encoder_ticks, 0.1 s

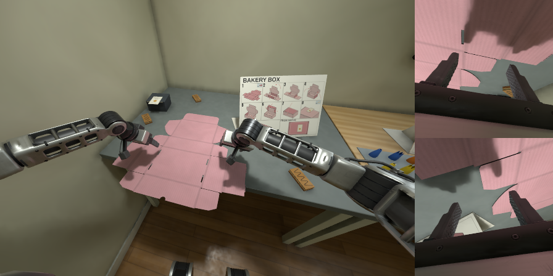R joints 55 25 -71 94 36 -74 73, 533 -60 852, 49 13 -86, 9 98 19, 80. L joints 54 61 -69 96 58 -56 30, 525 315 847, 46 -7 -89, 15 99 0, 80. Torso joints 422. Base. Camera 121 7 1299, 71 7 -70, 9 -100 0
2677,2336,1237,3114,2457,1212,2875,80,2658,2737,1262,3144,2704,1408,2394,80,422,0,0,2048

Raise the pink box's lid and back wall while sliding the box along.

2655,2386,1266,3101,2516,1364,2822,85,2622,2761,1251,3282,2627,1369,2522,110,423,0,0,2048
